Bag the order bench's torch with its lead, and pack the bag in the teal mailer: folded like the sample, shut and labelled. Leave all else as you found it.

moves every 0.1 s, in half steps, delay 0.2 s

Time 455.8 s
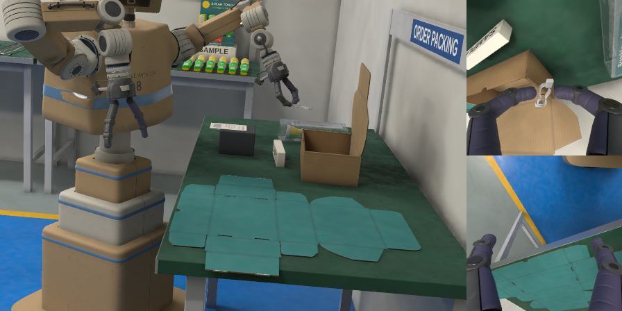C516 R448613679518598491546500589126t500426646i500574647e383544670 L558610811549583474547500588020t500520631i500483631e522540880

B498466575
B498470569
B499471566
B499474559
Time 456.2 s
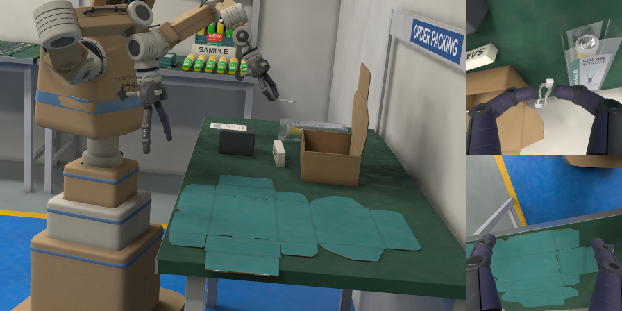C516 R468614675520598495525500597126t500426646i500574647e407544652 L545610830554583486526500597020t500520631i500483631e494540888

B499478549
B499482541
B499486532
B499491521
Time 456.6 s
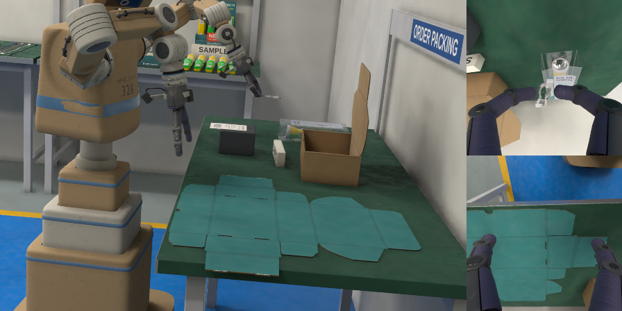C516 R483614676520598498508500600126t500426646i500574647e428544643 L533610841555583495509500600020t500520631i500483631e471540890

B499495510
hold
hold
Lt500496498i500505498
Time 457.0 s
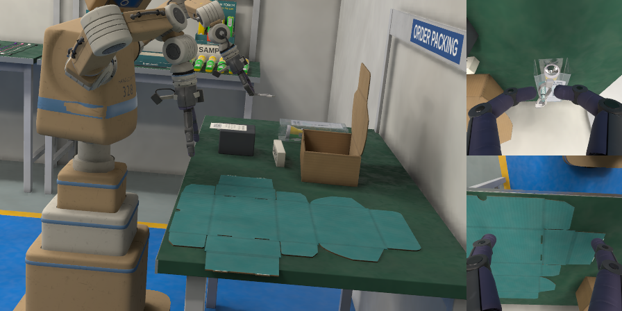C516 R488613677520598500503500600126t500426646i500574647e437544640 L529610845556583498504500600020t500520631i500483631e463540890

hold
hold
L497518497500496500500
L496540496500490497500
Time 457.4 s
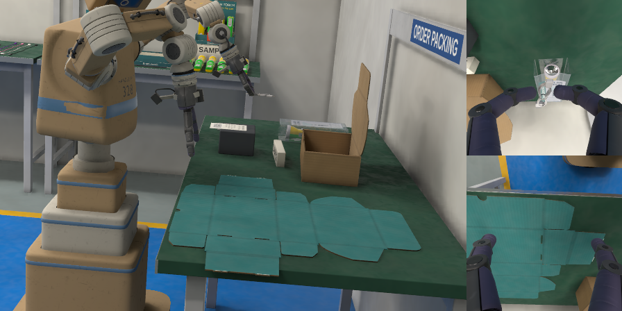C516 R488613677520598499503500600126t500426646i500574647e437544640 L529610845555583498504500600020t500520630i500483631e463540890

L497560494500486497500
L496572493500484497500
L496576490499484496500
L496576490499484496500e546532461
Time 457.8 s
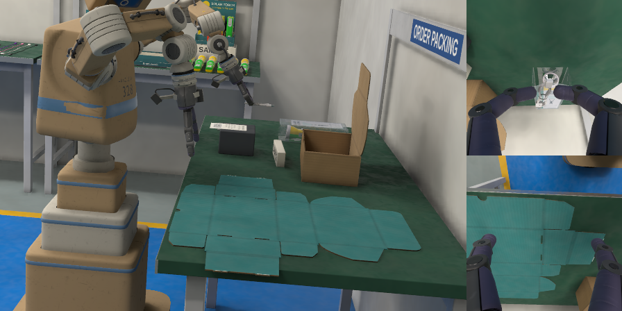C516 R488613677520598499503500600126t500426646i500574647e437544640 L529620844556583503496499600020t500520630i500483631e467543888

L500574492500484497500e546532455
L506570492500486497500i500506497
L520552495500490497500t500496498i500507496
L536528497499494499500t500495498i500508496
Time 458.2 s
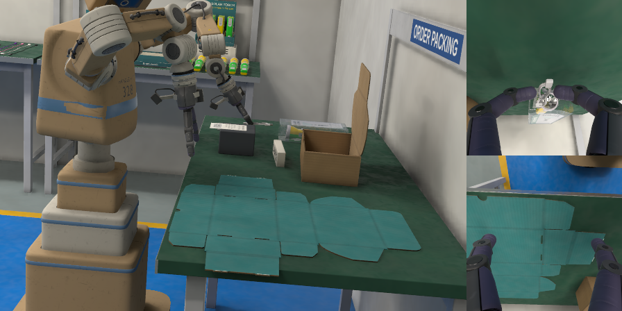C516 R488613677520598499503500600126t500426646i500574647e437544640 L529637842557581510484500599020t500520630i500483631e477550880

L544512498t500494497i500509495
L545506499t500495498i500508496
L543504499i500509495
L540502499499500501500i500508496
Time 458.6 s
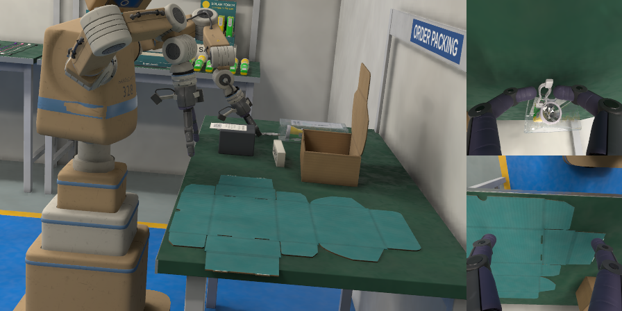C516 R488613677520598499503500600126t500426646i500574647e437544640 L537643841557581512480500598019t500519630i500483631e482556875

L537502499500500503500t500497499i500505497
L535502500500502503500
L530502500e506502486
L521500499499500501500
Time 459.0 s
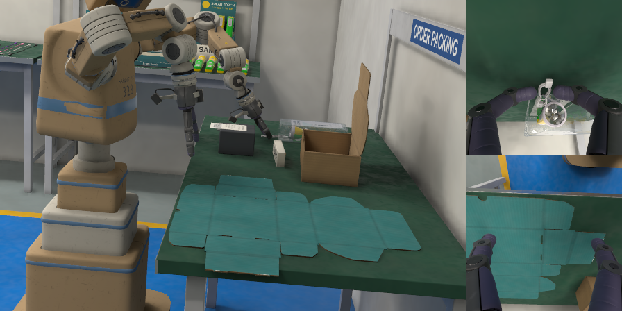C516 R488613677520598499503500600126t500426646i500574647e437544640 L546645840556582512480500598020t500519630i500483631e484559873

L511496500
L501498501
hold
hold
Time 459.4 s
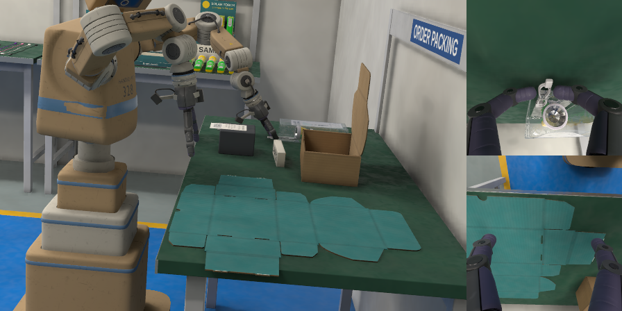C516 R488614677520598499503500600126t500426646i500574647e437544640 L551645840555583511480500598020t500519630i500483631e485559870

Lt500499500i500503499
Lt500500499i500501500
Lt500502500i500498500
Lt500504500i500496500
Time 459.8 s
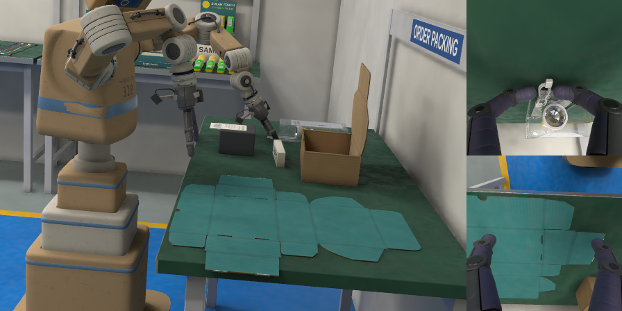C516 R488614677520598500503500600126t500426646i500574647e437544640 L550645840555583511480500598020t500520631i500482631e485559871

hold
Lt500502500i500497500
hold
hold
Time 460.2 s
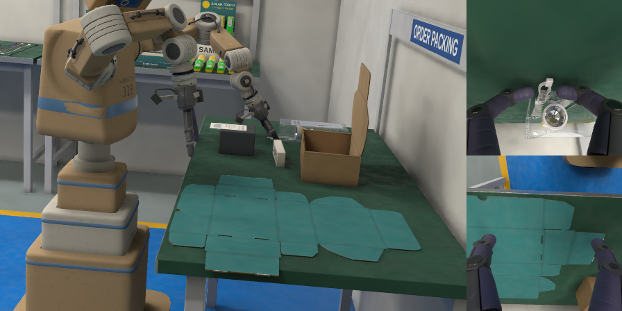C516 R488614677520598499503500600126t500426646i500574647e437544640 L550645840555583511480500598028t500524631i500479631e485559871

L490496501500504500500
L477496502500512500500
L470496503500520500500
L469496504500522500500
L469494504500520500500
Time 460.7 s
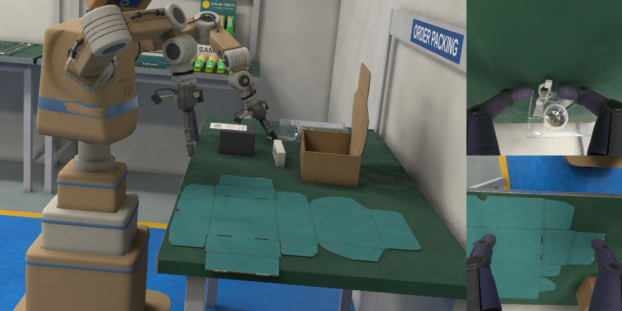C516 R488614677520598500503500600126t500426646i500574647e437544640 L548645840555583509484500599029t500524630i500478631e484559873

L467494503499520501500
L473496503499516501500
hold
L496498501500502500500
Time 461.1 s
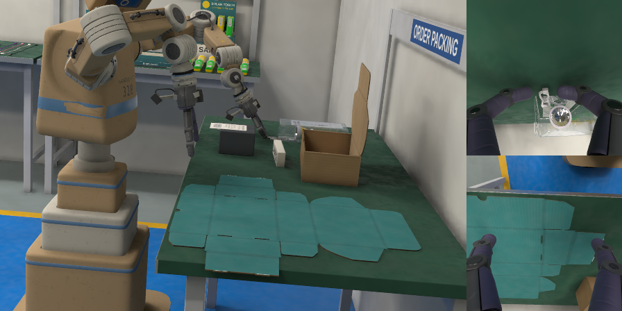C516 R488613677520598500503500600126t500426646i500574647e437544640 L542644840556583500500500600029t500524630i500478631e479558881

hold
hold
Lt500493500i500505500
hold
Li500505500
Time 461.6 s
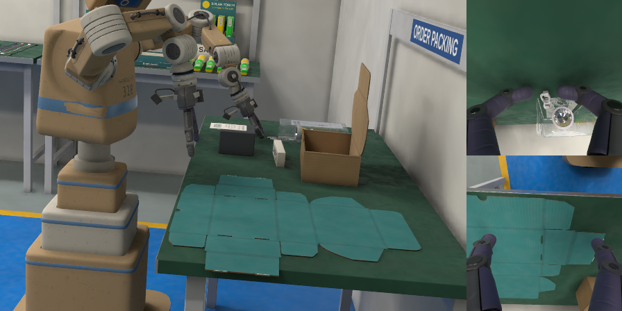C516 R488614677520598499503500600126t500426646i500574647e437544640 L540645840556583498504500600029t500524630i500478631e478558883

Lt500497500i500506500
Li500505500
Lt500498500i500505500
Lt500497500i500506500
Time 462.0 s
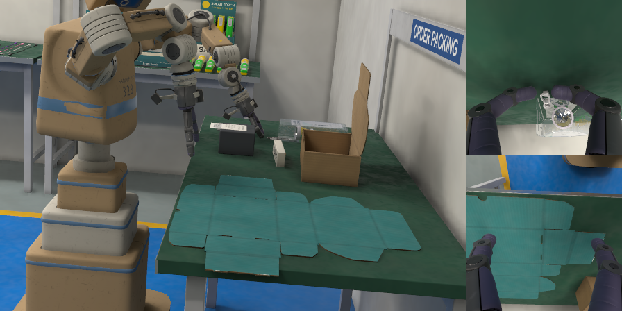C516 R488613677520598499503500600126t500426646i500574647e437544640 L540645840556583498504500600016t500517630i500483631e478558883

Lt500496500i500506500
Lt500496500i500506500
Lt500496499i500506499
Lt500496499
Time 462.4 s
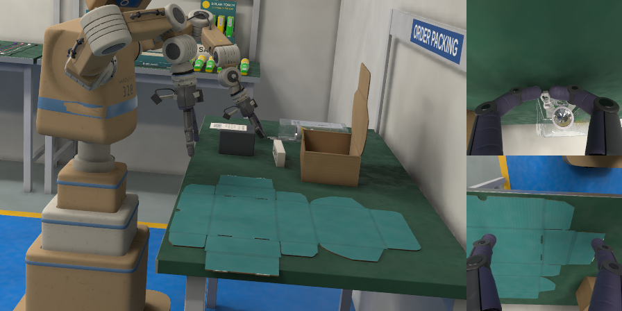C516 R488613677520598499503500600126t500426646i500574647e437544640 L540645840556583498504500600007t500514631i500490631e478558883

Lt500496500
Lt500496500
Lt500496500i500501500
L500498500499504499500t500499499i500503499
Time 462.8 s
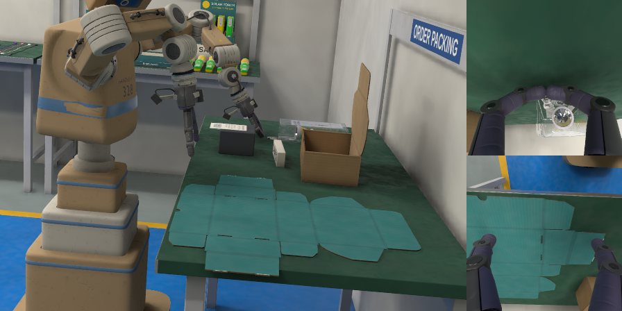C516 R488613677520598499503500600126t500426646i500574647e437544640 L540645840556583498504500600000t500509630i500495631e478558883

L501500501499510496500t500499498i500505498
L504500504499516493500t500499498
L506502503499520490500
L511502500499520490500
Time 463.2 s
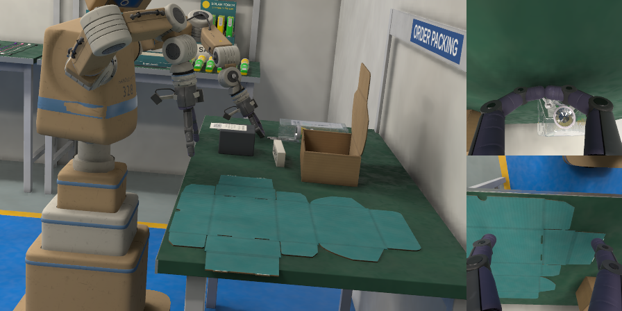C516 R488614677520598499503500600126t500426646i500574647e437544640 L541645840557582496507500600000t500508630i500495631e477559885

L520500501499516493500e492520515
L527498503499510496500e498528510
L530498503500506497500i500503498e506524500
L531498501499504499500
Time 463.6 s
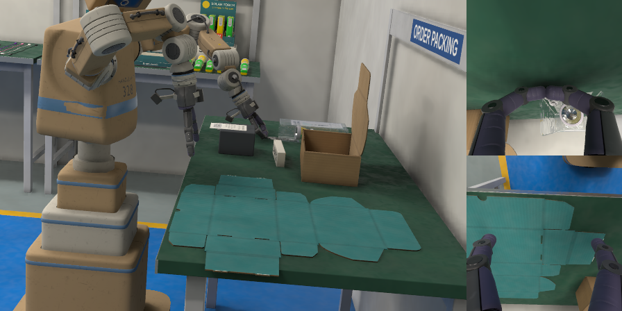C516 R488613677520598499503500600126t500426646i500574647e437544640 L544645840560579487521500598000t500508630i500496631e474562889

L531496498497504497500
L530498500500504497500t500499499
L531496501500504497500
L528496501500504497500
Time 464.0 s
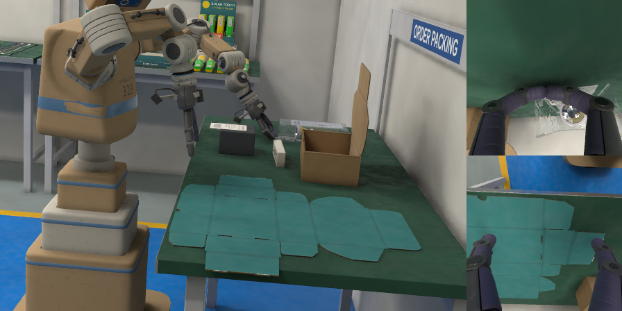C516 R488613677520598499503500600126t500426646i500574647e437544640 L551646841561578484524500597000t500508630i500496631e475566889

L520496501499504499500i500502498
L513496502499502499500t500496497i500506496
Lt500494496i500509494
L500496500t500494496i500510494
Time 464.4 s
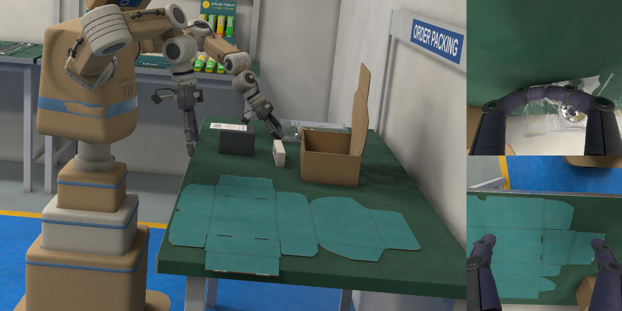C516 R488613677520598499503500600126t500426646i500574647e437544640 L557645841561577483527500596000t500509630i500496630e477567887

Lt500493497
hold
Lt500494497
hold
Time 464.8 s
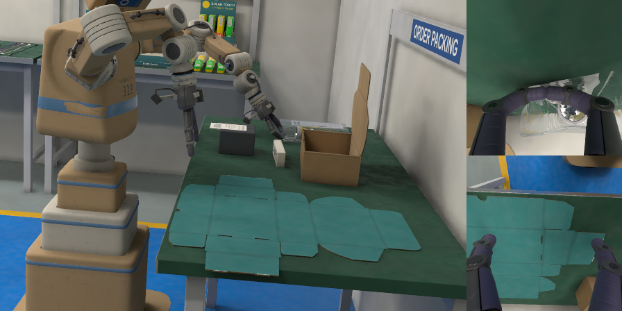C516 R488613677520598499503500600126t500426646i500574647e437544640 L558645841562577482528500596000t500508629i500497630e477567887

L496496501
L486490502501496501500
L473480503501492504500
L460470504501490507500
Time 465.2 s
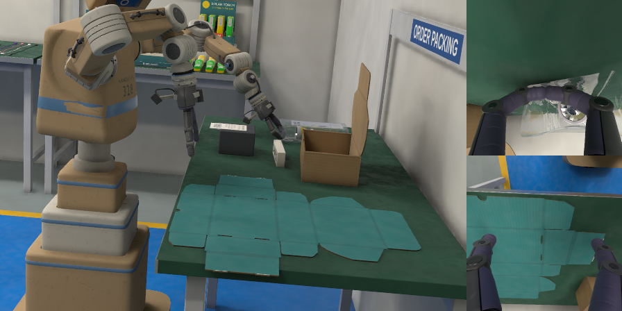C516 R488613677520598499503500600126t500426646i500574647e437544640 L558645841562577482528500596000t500508630i500496630e477567887

L453464505501486510500
L450448505502484514500e493450493
L450432505503484519500t500499499i500503498
L450422505505484520500t500500499i500501499
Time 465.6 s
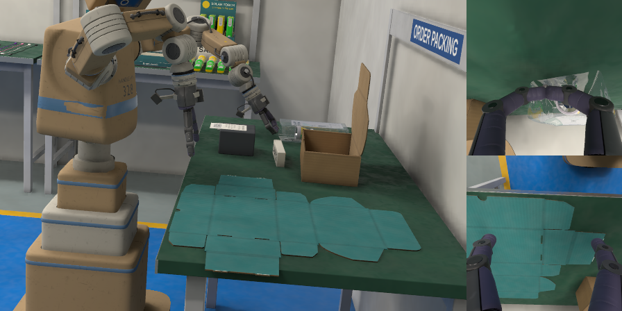C516 R488613677520598499503500600126t500426646i500574647e437544640 L550640841559580487520501598000t500508630i500496630e475563889

L453418505502484520500t500500499
L462428505502486517500
L470444506502490514500
L481466503501494510500
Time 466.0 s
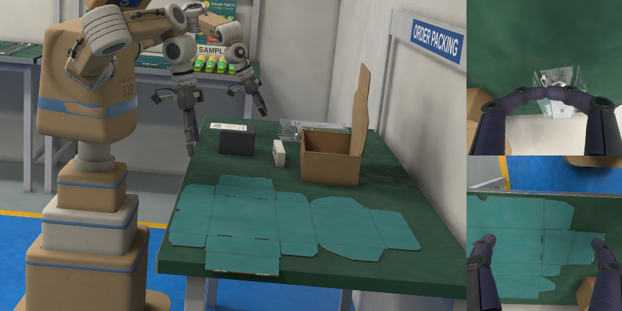C516 R488613677520598499503500600126t500426646i500574647e437544640 L540625843550587495509501600000t500509630i500495630e472550886

hold
hold
hold
Lt500502502i500499502
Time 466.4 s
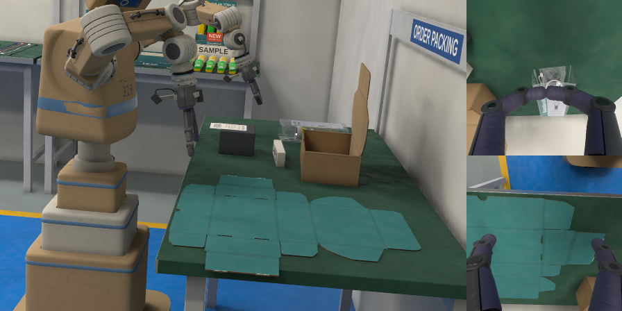C516 R488613677520598499503500600126t500426646i500574647e437544640 L536617843544590498504501600000t500509629i500495630e471545885

Lt500514512i500486512
Lt500539519i500458520
Lt500554515i500439515
Lt500551505i500443505
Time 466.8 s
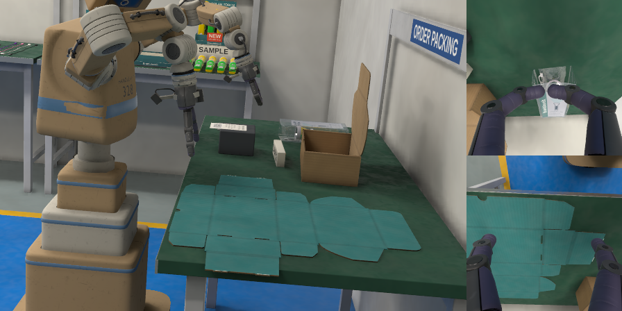C516 R488613677520598499503500600126t500426646i500574647e437544640 L536617843544590498504500600010t500516637i500489637e471545885

hold
Lt500514497
hold
Lt500502499i500499499
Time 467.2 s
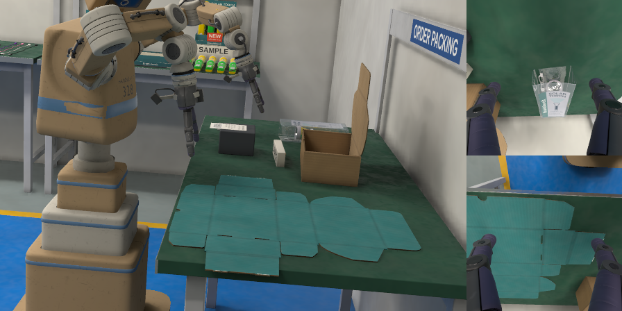C516 R488613677520598499503500600126t500426646i500574647e437544640 L536617843544590498504500600126t500573647i500428648e471545884

R501494507t500512500i500488500 L492494500501500501500t500488500i500512500
R509488519 L480486496501500504500t500487500
R517482530t500511500i500489500 L468476494501500507500t500488499i500510499e492476491
R524476541t500507499i500490499e528460537 L458470493500500511500t500492499i500509499e484462488
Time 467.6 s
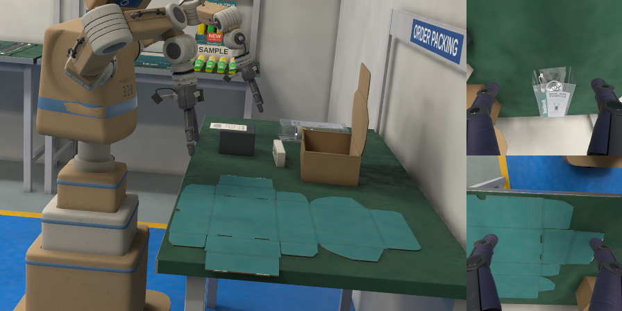C516 R488613678520598499503500600120t500432647i500568647e437544640 L535617843543590498504500600120t500569647i500432648e471545884

R528474545t500506500i500496500e528452542 L452468492501500513500t500494500i500508499e484462488
R528472545t500506500i500496500e529460544 L451468491501500513500t500494500i500504500e482462487
R529474547t500497500i500498500e531468542 L452466489501500513500t500502500i500502500e479462486
R528474545t500499501i500490501 L451466491499500514500t500500501i500509501e481466488
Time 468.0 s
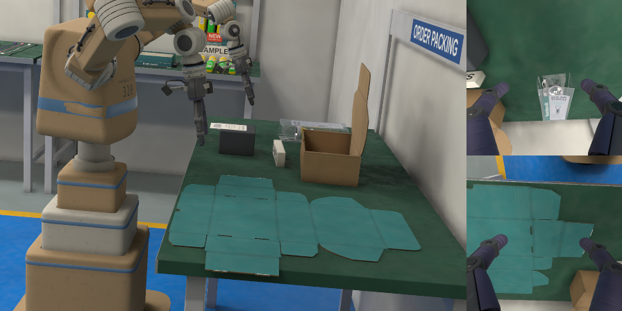C516 R494608687520598499503500600098t500442646i500557647e442536647 L526611841536593499504500600097t500557646i500444647e468538883

R528472545t500501500i500498500 L451466491499500514500t500499500i500502500e478464485
R528474548t500502500i500499500 L451466491501500513500i500504500e478466485
R525478542t500507500i500493500 L456470491501500513500t500492500i500509500
R520480533t500501500i500498500 L464476493500500511500t500499500i500498500
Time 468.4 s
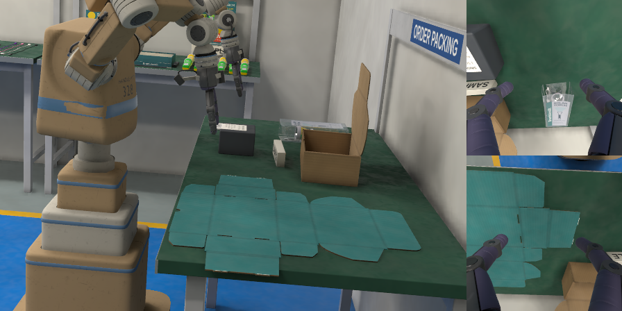C516 R501603697520598499503500600093t500443647i500552647e448529657 L516604839527596499503500600091t500556646i500449647e462530881

R512486522t500506500i500492500 L475482496
R505492509t500499499i500505499 L487490498500500503500
hold
hold
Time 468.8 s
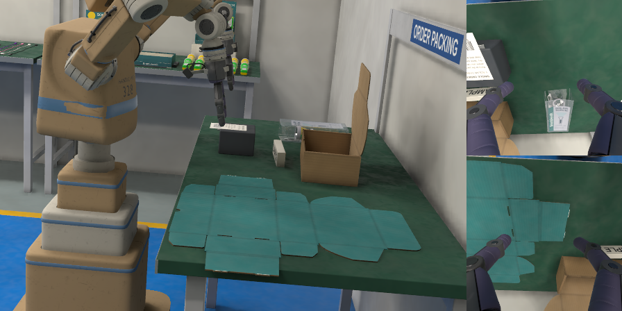C516 R505600703520598499503500600084t500447647i500547647e453526664 L509600838521598499503500600089t500554646i500448647e459526880

R497498500t500499500
hold
hold
B500496500
B499488500
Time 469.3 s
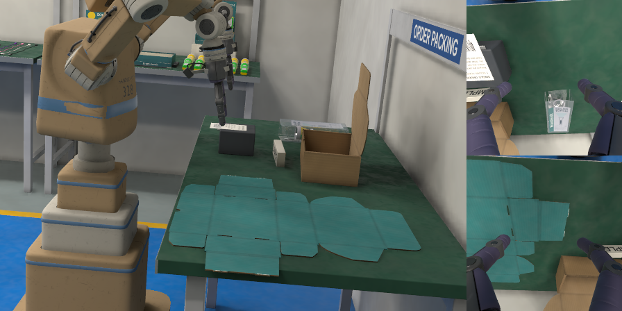C516 R505600703520598499503500600092t500445646i500553646e453526664 L509600838521598499503500600091t500554646i500447647e459526879

B498480500
B497472500
B496465501
B496458501
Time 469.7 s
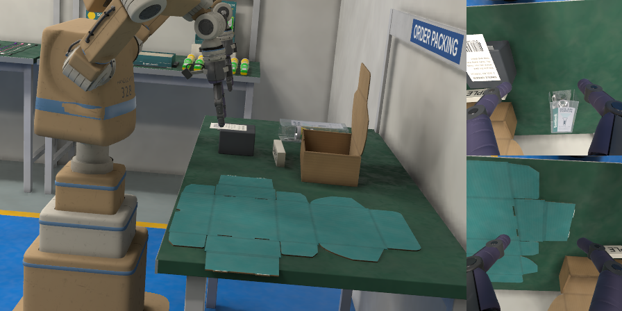C516 R504600697520598499503500600092t500445646i500553646e452526659 L508600832521598499503500600091t500554646i500447647e459526875

B495451500
B494446500
B494440500
B494436500
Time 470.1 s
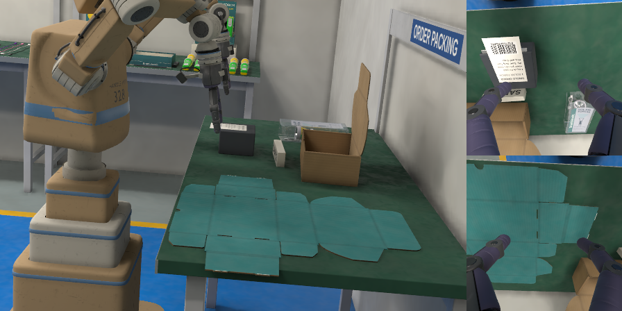C516 R502600678520598499503500600092t500445646i500553646e450526642 L506600813521598499503500600091t500554646i500447647e456526857

B493432500
B493430501
B493430501
B493429500
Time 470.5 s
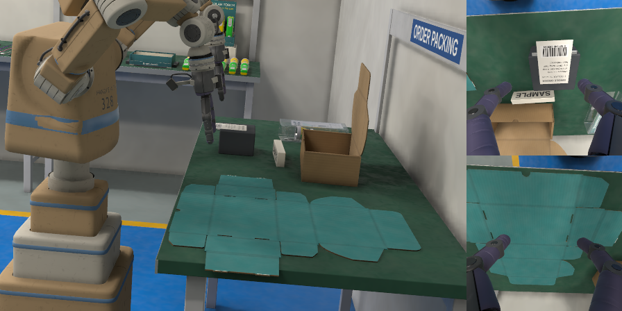C516 R498600650520598499503500600092t500445646i500553646e447526615 L502600785521598499503500600091t500554646i500447647e453526830

B493431500
B493433501
B493435501
B494439500
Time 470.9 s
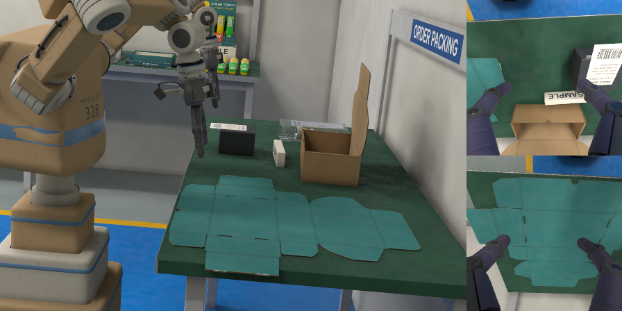C516 R494600619520598500503500600092t500445646i500553646e443526584 L498600754521598499503500600091t500554646i500447647e449526800

B494443500
B495449500
B495454500
B496461500
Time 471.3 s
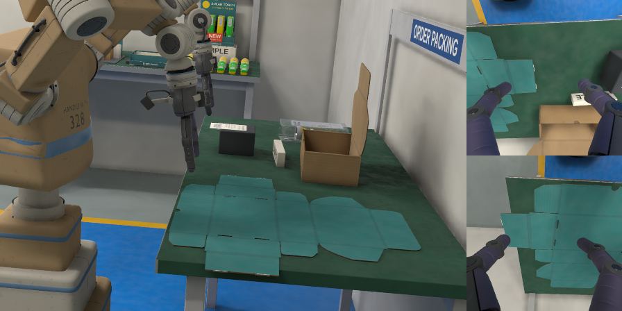C516 R491600593520598500503500600092t500445646i500553646e440526557 L495600728521598499503500600091t500554646i500447647e445526773

B497469500
B498476500
B498484501
B499492501
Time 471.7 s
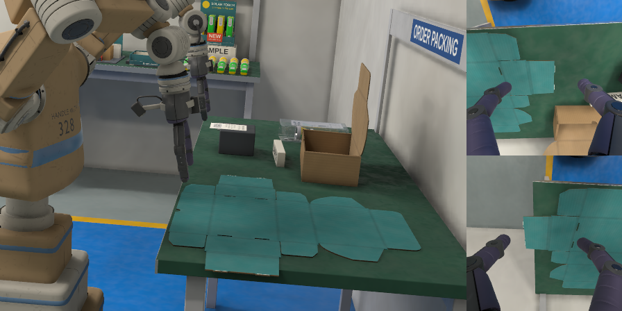C516 R489600577520598500503500600092t500445646i500553646e438526540 L493600712521598499503500600091t500554646i500447647e443526755

hold
hold
hold
hold
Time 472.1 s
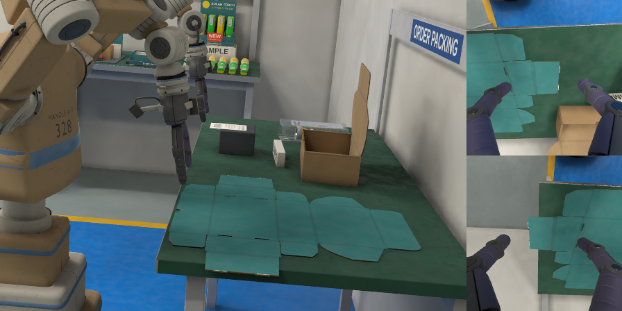C516 R489600575520598500502500600092t500445646i500553646e437526536 L492600710521598499503500600091t500554646i500447647e442526751

R523512501499500493500t500504500i500497500 L523512498499500493500t500498500i500501500
R552528501501500486500t500507500i500494500 L551528497501500486500t500495500i500504500
R578544502499500479500 L578546493499500479500
R591554501498500474500t500503500i500494500 L592552491498500474500i500504500
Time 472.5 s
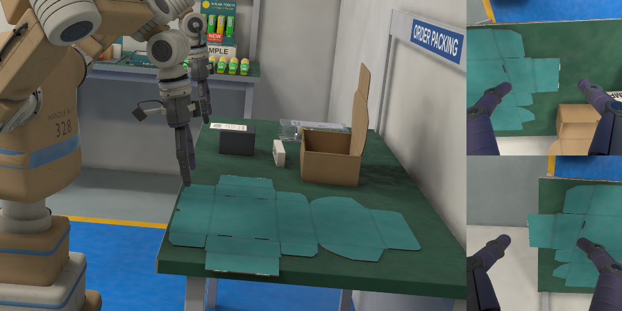C516 R493602575524597499502500600089t500447646i500552646e438526536 L496602709524597499503500600090t500553646i500447647e443527751

R598556503498500472500i500494500e548540513 L597556493498500472500t500498500i500504500e546540485
R598556503500500470500t500501500i500494500e546542515 L597556493500500470500i500504500e545542481
R595556503500500470500t500502500i500495500 L594556493498500472500t500503500i500504500e546548482
R588556501501500472500t500503500i500495500e546566506 L588556492500500473500i500504500e546560488
